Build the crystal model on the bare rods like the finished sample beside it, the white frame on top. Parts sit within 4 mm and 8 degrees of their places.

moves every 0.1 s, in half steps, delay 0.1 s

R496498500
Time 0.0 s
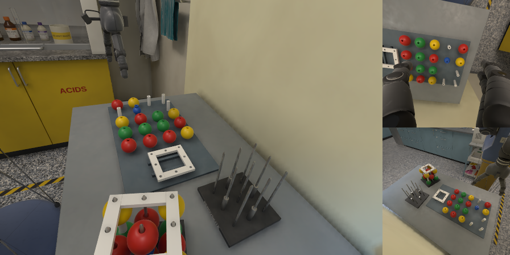C536 R441555415500600500450500586152t500408677i515590678m485590678e447435311

B501497498
B505488492
B509476484
R504498496 B513465477
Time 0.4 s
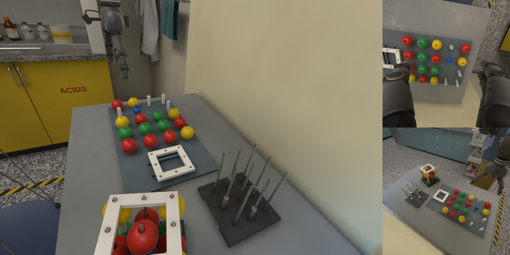C536 R443554411500600500451500587152t500408677i515590678m485590678e448435308

B515457472
R500498496 B516454470
B516454470
B515458472
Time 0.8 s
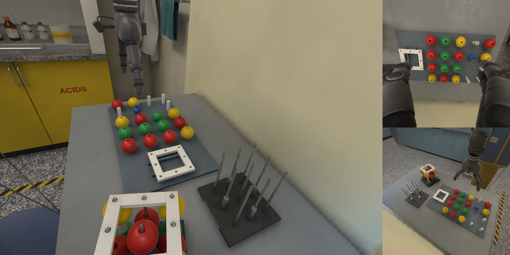C536 R464555384499600500458499591152t500408677i515590678m485590678e458435283

B513465477
B509476483
B504488491
hold
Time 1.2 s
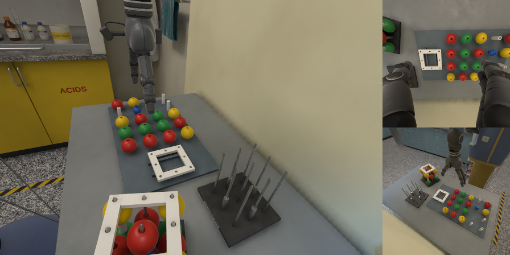C536 R476555364499600500464499593152t500408677i515590678m485590678e465435262

hold
hold
hold
hold
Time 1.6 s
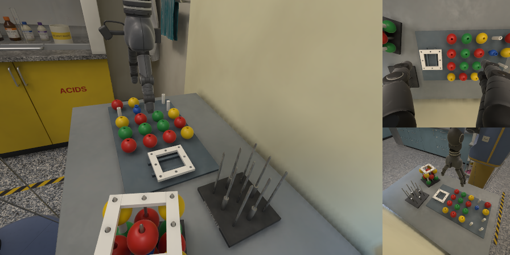C536 R475555364500600500464500593152t500408677i515590678m485590678e465435260

hold
hold
hold
R496478506500498500500t500507500i500494500m500494500
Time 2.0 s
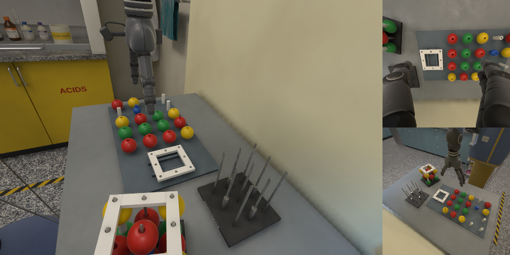C536 R475555364499600500464500593152t500408677i515590678m485590678e465435260

R497464514500494500500t500512500i500488500m500488500
R497488544500484500500t500511500i500489500m500489500
R498530576500472500500t500509499i500490499m500490499e514512581
R499564594500468498500t500507499i500490499m500490499e520528601
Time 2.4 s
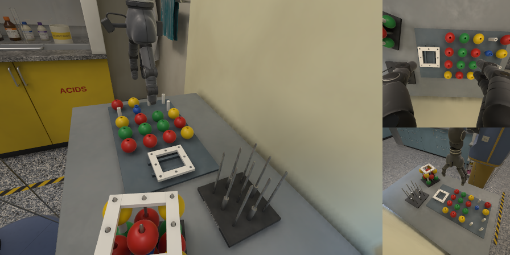C536 R475552370499600500456499590135t500420677i515578679m485578679e464433263

R501576594500468498500t500506500i500489500m500489500e522538599
R499584586500468498500t500506500i500488500m500488500e521548595
R499582584502466498500t500507500i500488500m500488500e518550595
R497582585502466498500t500508500i500488500m500488500e514552595
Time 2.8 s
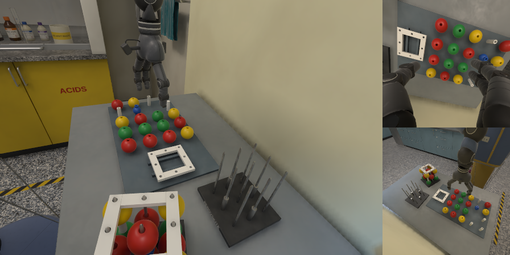C536 R476569389499600499436500577113t500428677i515564678m485564678e468440285

R497582587502468498500t500508500i500488500m500488500e510554596
R499580584502470498500t500508500i500488500m500488500e505554594
R498574578502472500500t500509500i500488500m500488500e503552584
R499556560502478500500t500509500i500488500m500488500
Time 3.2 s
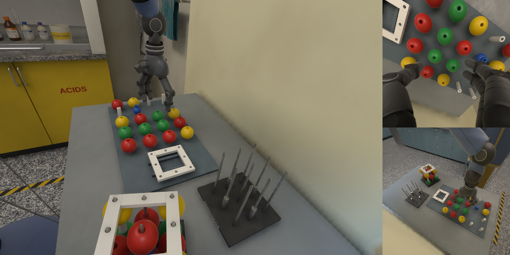C536 R476586407500600499420500560089t500438677i515550678m485550678e470450306

R499536538502484498500t500510500i500495500m500495500
R498518520t500509500i500495500m500495500
R497506510502496498500t500511500i500497500m500497500
R498500504t500502500i500499500m500499500
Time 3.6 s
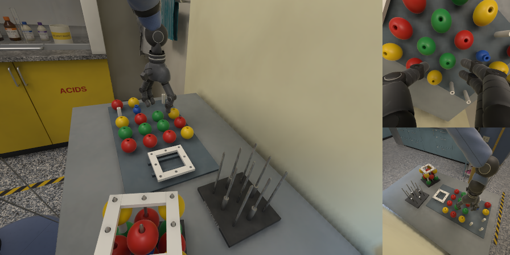C536 R476594414500600499415500552069t500450677i515541678m485541678e469456316

R498500504t500507499i500493499m500493499
Rt500503500i500499500m500499500
Rt500505500
Rt500504500i500498500m500498500
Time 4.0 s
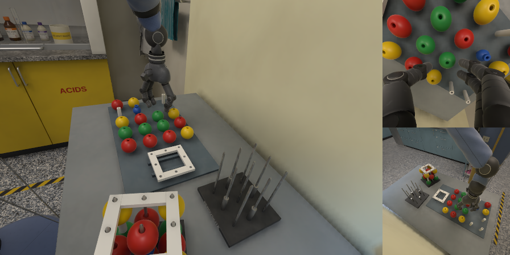C536 R476594414500600500414500552059t500456676i515537678m485537678e469456317

Rt500512498i500491499m500491499
Rt500501500i500501500m500501500
hold
hold
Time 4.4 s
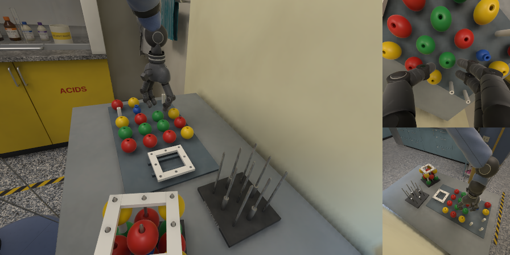C536 R476594414500600500414500552050t500463676i515535678m485535678e469456317

hold
R496496500
hold
R496496500
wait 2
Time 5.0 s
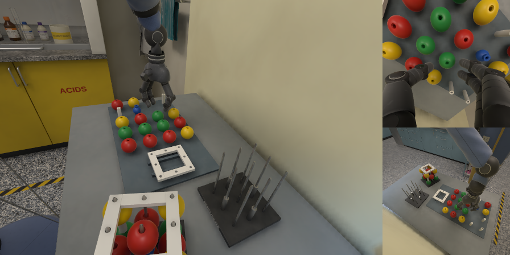C536 R476594414500600500414500552057t500459676i515539678m485539678e469456317

R498514502500498500500t500498500i500502500m500502500
R498530502
R496544502i500502500m500502500
R496548500e509536511
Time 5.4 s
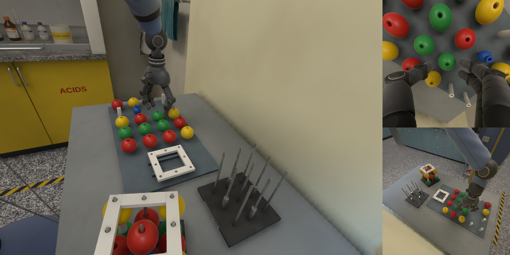C536 R476597414500600500414500551059t500458676i515540678m485540678e470458317

R498542500e507530509
R498526500e505522508
R496512502e504514502
Re502508502
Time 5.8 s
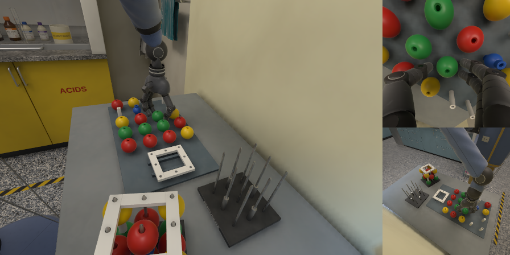C536 R476606414500600500414500551060t500458676i515541678m485541678e471464319

hold
hold
R498498500t500508500i500492500m500492500
Rt500512500i500488500m500488500
Rt500512500i500488500m500488500
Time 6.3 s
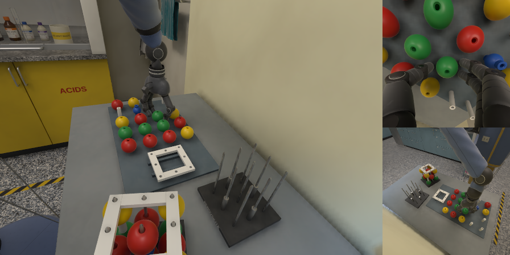C536 R476606414500600500414500551053t500461676i515537678m485537678e471464319

Rt500501500i500499500m500499500
Rt500503499i500498499m500499499
Rt500507497i500496498m500496498
Rt500510497i500493498m500494498
Rm500494499
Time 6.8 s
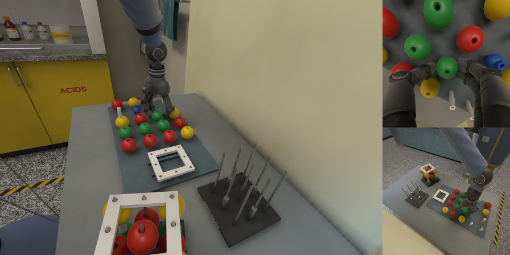C536 R476606414500600500414500551043t500467676i515533678m485532678e471464319

R498488502t500509498i500492499m500493499
R498470502
R502444496
R507420487e492454475
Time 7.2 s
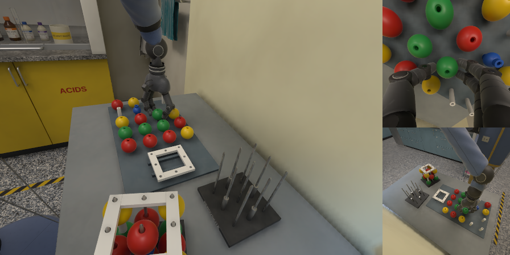C536 R476603414500600500414500551043t500467676i515532678m485532678e471463319

R528414470e493448458
R554422446e499454440
R572438426e504466427
R582448417e506472423
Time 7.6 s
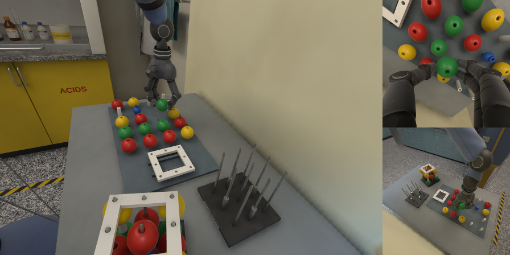C536 R485586406500600500414500551043t500467676i515532678m485532678e470452309

R584456415e504478427
R584456415e503478432
R580458418e505490433
R582456417e512510429
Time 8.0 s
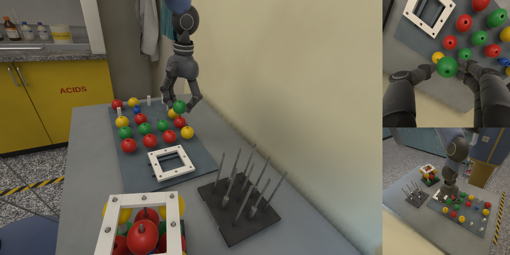C536 R502578388500600501414500551043t500467676i515532678m485532678e470446293

R583456413
R583458413
R584456415
R582456415
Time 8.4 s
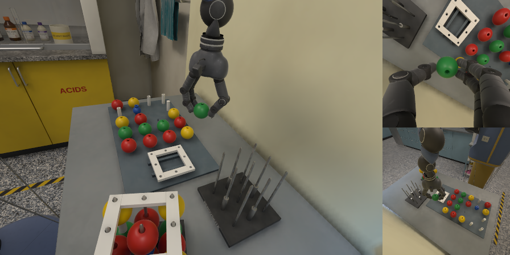C536 R521569369500600500414500551043t500467676i515532678m485532678e471445278

R584458415e507516455
R583464413e507520461
R583476413e504514476
R582482417e503508488
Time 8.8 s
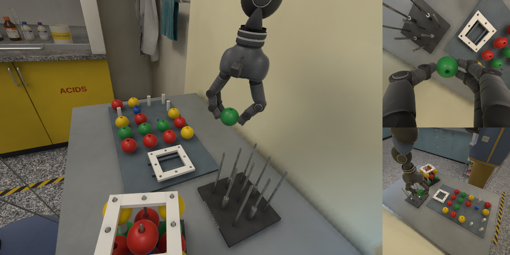C536 R539562351500600501414499551043t500467676i515532678m485532678e472446267

R569488430e504510494
R548494450e506514500
R528498472e504512504
R513498485
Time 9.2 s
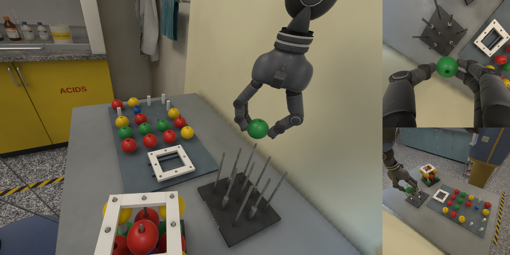C536 R553560337500600500414499551043t500467676i515532678m485532678e472447264

R504498496
hold
hold
hold
hold
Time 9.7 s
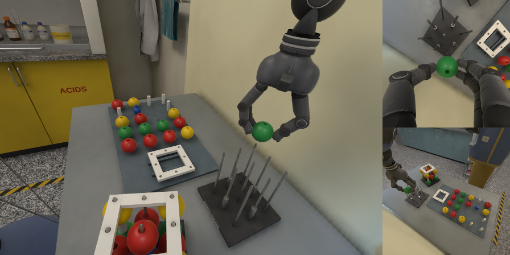C536 R554561336500600500414500551043t500467676i515532678m485532678e472447264

hold
hold
hold
R496494500
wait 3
R496498502
R494502500
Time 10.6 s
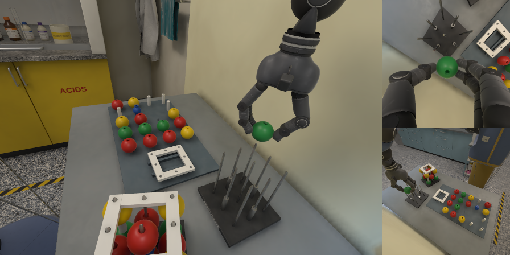C536 R554561336500600500414500551043t500467676i515532678m485532678e472447264

R492506499
R492508499
R494506500500498500500
R496506500
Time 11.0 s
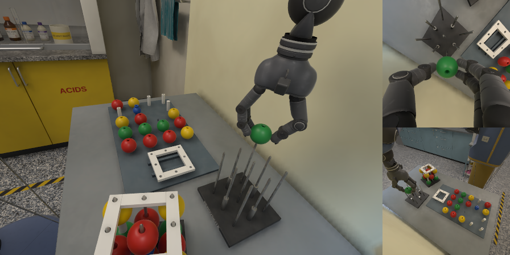C536 R553563336500600500414500551043t500467676i515532678m485532678e472448263

R496506502
R496508502
R496506500
hold
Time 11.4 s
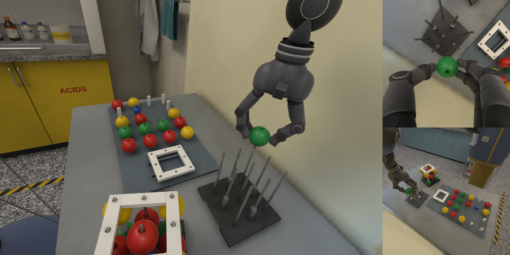C536 R553565336500600500413500550043t500467676i515532678m485532678e472449263

hold
hold
R498516502
R498538502
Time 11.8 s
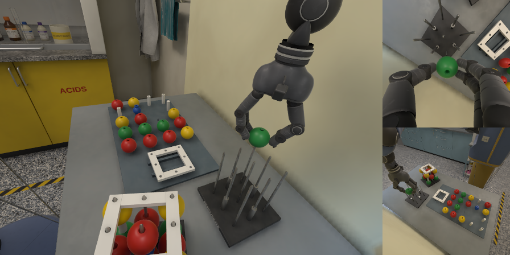C536 R553565336500600500413500550043t500467676i515532678m485532678e473449263

R496560500e522556494
R496568500e523566488
R496576498e524566498
R496574500e518554505
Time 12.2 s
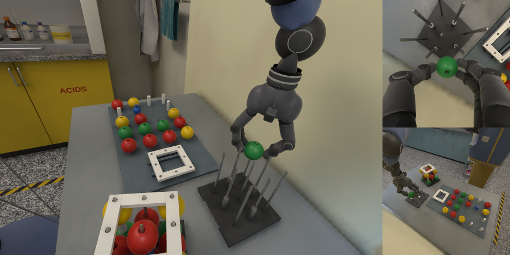C536 R553579336500600500413500550043t500467676i515532678m485532678e476458262

R496570500e518558503
R496564500e520570496
R496552500
R496536500
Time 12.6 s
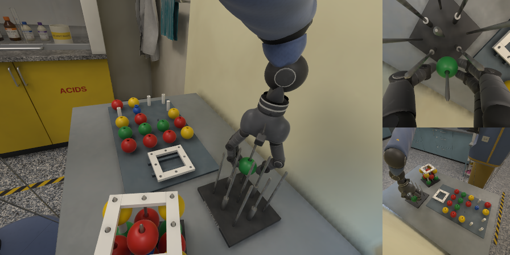C536 R553594336500600500413500550043t500467676i515532678m485532678e479469261

R496514500
R496500500
hold
hold
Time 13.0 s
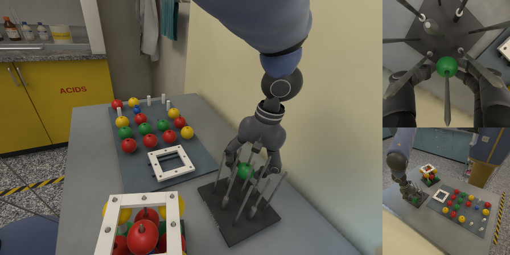C536 R553597336500600500413500550043t500467676i515532678m485532678e480473261

Rt500507499i500494498m500495499
Rt500502500i500498500m500498500
R496492500t500499500i500501500m500501500
R496488500t500498500i500502500m500502500
R496468500t500497500i500503500m500503500
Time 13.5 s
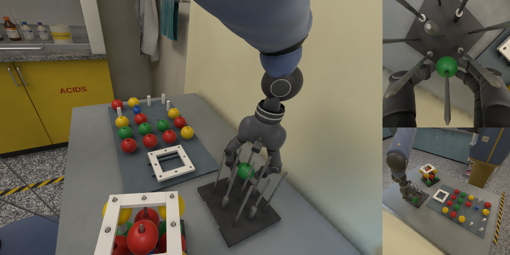C536 R553597336500600500413500550045t500465677i515533678m485533678e480473260

R498442500t500495500i500506500m500506500
R498410502
R494392504t500497500e487450507
R481386516e483442511
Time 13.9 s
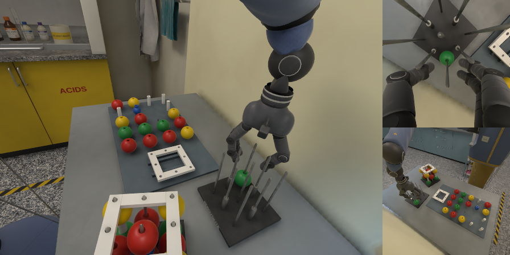C536 R553583336501600500413500550055t500461677i515538678m485538678e479468259

R462396531
R434434559
R410472581
R399506590e502500532
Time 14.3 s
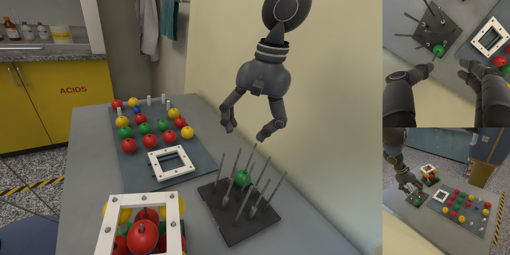C536 R543566344501600500413501550056t500460677i515538678m485539678e475456260

R397522592e507510536
R399534590500502502500e509516539
R401542588
R402548586
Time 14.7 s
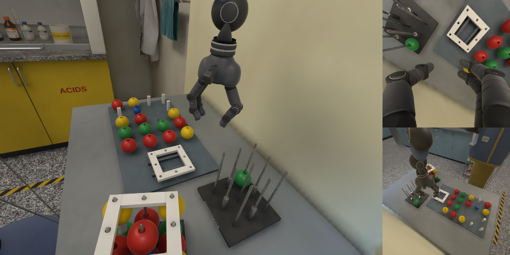C536 R523571363501600500414501551056t500460677i515539678m485539678e476456267

R402552586
R404554584e511534559
R404552584e509534563
R406550582e507536568
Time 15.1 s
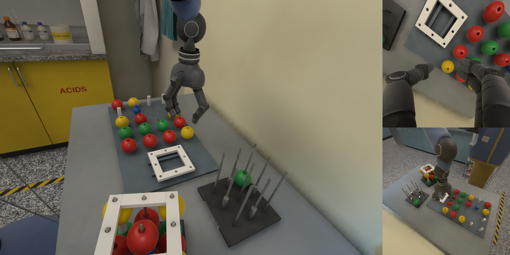C536 R503583381500600500414501551056t500460677i515539678m485539678e478462278

R412548577e505536568
R431538562e502530556
R451524542
R474512522
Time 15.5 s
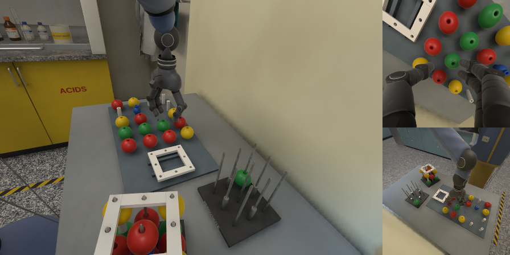C536 R487592395500600499414501551056t500460677i515539678m485539678e479468293

R487504511
hold
hold
hold
hold
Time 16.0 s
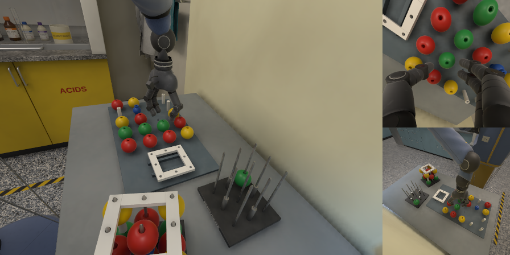C536 R484594398500600500414500551056t500460677i515539678m485539678e479469295

hold
R496498500
hold
hold
R498498500
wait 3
R498514502
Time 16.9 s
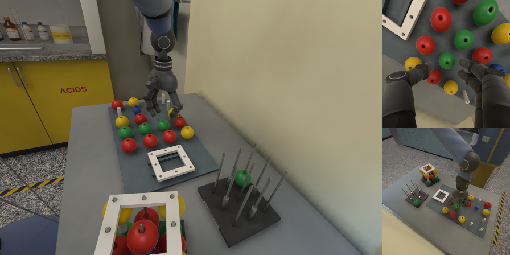C536 R484594397500600500414500551056t500460677i515539678m485539678e479469295

R498532502
R498546500
R498546500
R498538500
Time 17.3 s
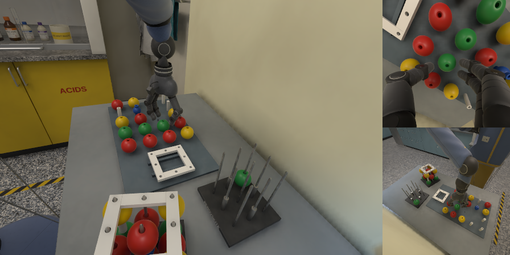C536 R484600397500600500414500551056t500460677i515539678m485539678e480474296

R496528502
R496512502
hold
R498498500
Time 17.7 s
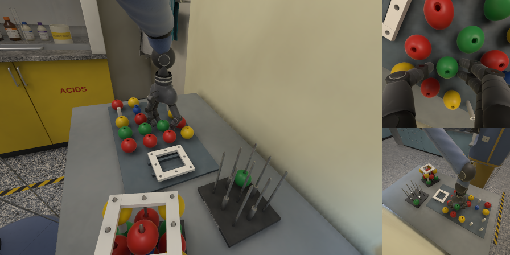C536 R484606397500600500414500551056t500460677i515539678m485539678e481478297

R498498500
Re498498506
hold
Rt500508500i500491500m500492500
Rt500512500i500488500m500488500
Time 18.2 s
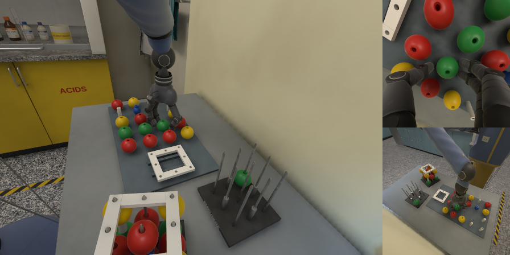C536 R484606397500600500414500551056t500460677i515539678m485539678e480477297

Rt500512500i500488500m500488500
Rt500501499i500499499m500500499
Rt500505497i500497498m500498498
Rt500509497i500494498m500495498
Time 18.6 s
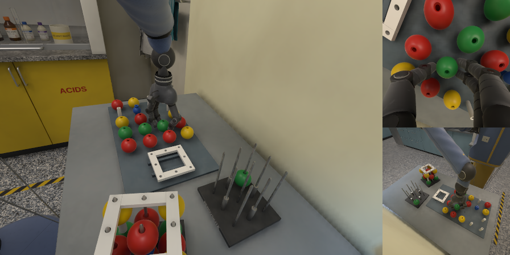C536 R484606397500600500414500551044t500466677i515532679m485532679e480477297

R498488502i500494498
R496470500t500510498i500492498m500493499
R500444496m500492499
R505418486
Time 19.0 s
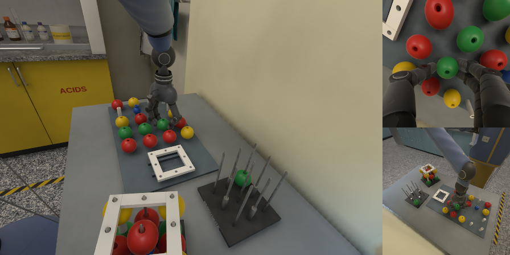C536 R484604397500600500414500551043t500467676i515532678m485533678e480476297

R519410464500498500500
R537418435500494500500e493448432
R553432412500494500500e493456416
R558440401500492500500e493466410
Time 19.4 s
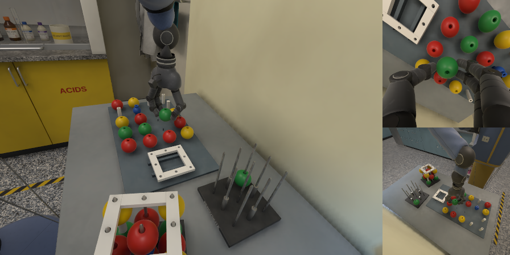C536 R489588390500600500413500549043t500467676i515532678m485532678e479465286

R558448399498492500500e493476410
R558450401498492500500e489476415
R558450401498492500500e486476419
R558448399498492500500e484478419
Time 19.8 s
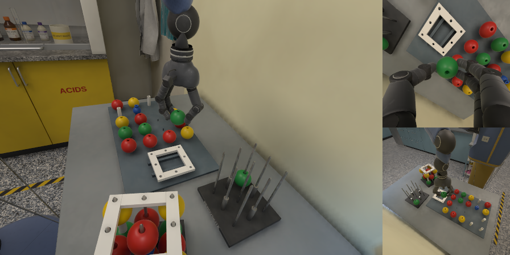C536 R502577368500600501410500544043t500467676i515532678m485532678e477458266

R558448399498492500500e482480423
R560450397498492500500e480480427
R560456397500492500500e479482433
R562462397500492498500e481490435
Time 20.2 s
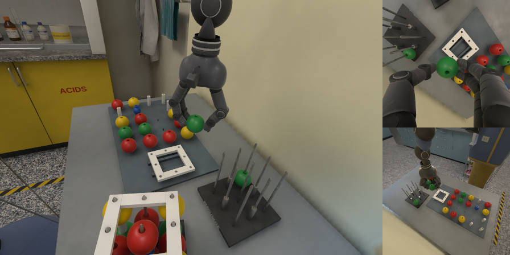C536 R515566347500600501408500538043t500467676i515532678m485532678e472453249

R562470395498492498500e483498441
R562478393498492498500e486502447
R562488395498492500500e486506453
R560496397498492500500e489510459
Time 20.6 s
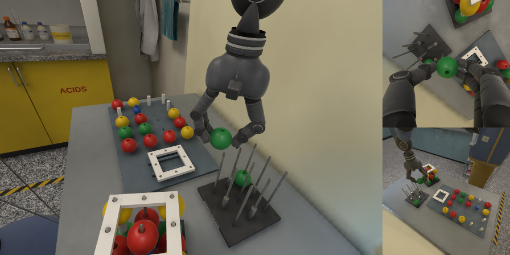C536 R528560324500600501405500533043t500467676i515532678m485532678e468451235

R549498414498494498500e494512468
R535498437498496498500e496508478
R521498462
R509498483498498498500
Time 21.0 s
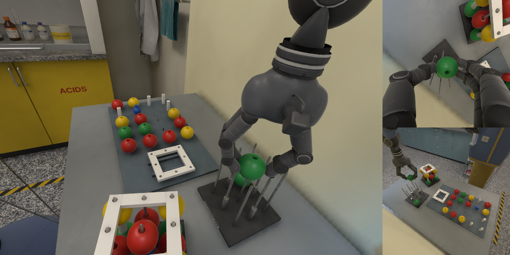C536 R540561305500600501404499528043t500467676i515532678m485532678e465452227

R502496496
R498496500
R498496500
hold
